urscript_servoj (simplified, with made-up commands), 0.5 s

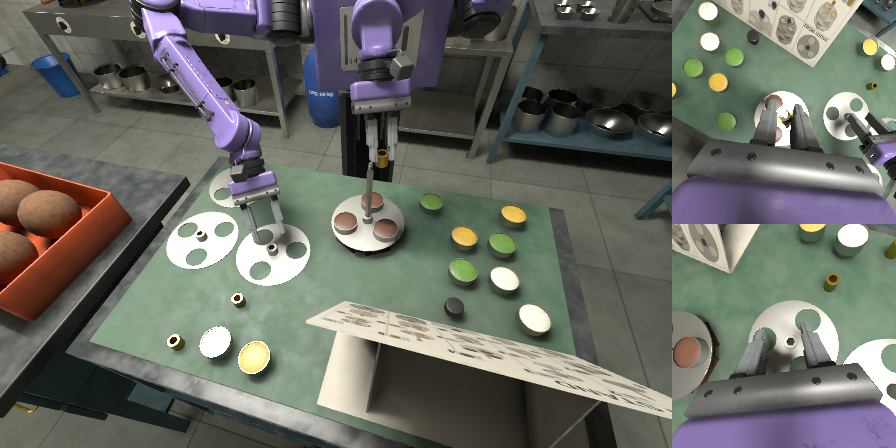R joints 128 59 31 115 56 31 41, 570 -260 85, 60 23 -76, 35 -94 0, 46. L joints 145 1 51 97 -47 -66 -77, 520 -23 246, 50 6 -86, 12 -99 0, 22. Torso joints 690. Camera 979 -84 613, -63 -4 -78, -1 100 -5
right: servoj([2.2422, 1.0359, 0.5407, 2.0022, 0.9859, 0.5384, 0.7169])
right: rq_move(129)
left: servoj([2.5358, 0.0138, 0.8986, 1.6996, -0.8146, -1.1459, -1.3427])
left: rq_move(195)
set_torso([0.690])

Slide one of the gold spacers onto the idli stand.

right: servoj([2.2273, 1.0307, 0.5434, 1.9908, 0.9694, 0.5414, 0.7348])
left: servoj([2.5467, -0.0117, 0.9299, 1.7147, -0.8084, -1.1400, -1.3419])
left: rq_move(254)
